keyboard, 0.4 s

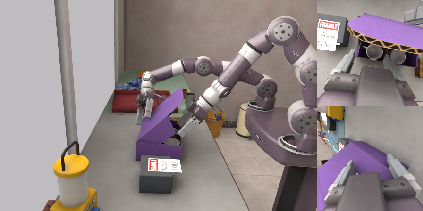R -44 454 1006, -7 68 -73, -40 65 64, 94. L 118 422 867, -60 80 3, 4 -1 100, 81. Base. Camera 566, 2 36 93, 100 -6 0

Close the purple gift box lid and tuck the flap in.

R> w1 L> a5 f30 w65 e1 l6 z13
